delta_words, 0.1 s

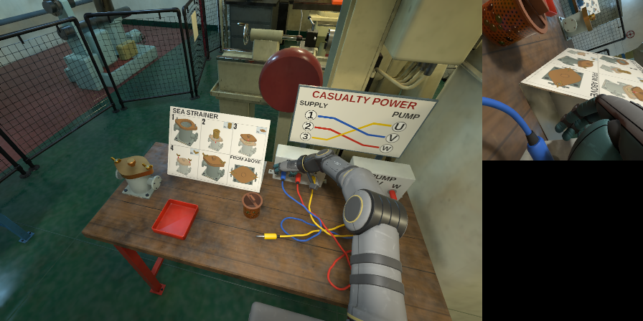R 173 673 616, 0 91 42, -96 -12 26, 40, tips 12 12 104, 18 65 105, 4 65 106. Base. Camera 753, 0 70 72, 100 0 0

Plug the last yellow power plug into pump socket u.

R left 3 up 45 near 31 tipnear 2 cw 7 tipleft 5 open 16t500492500i500508500m500509499 B500500500
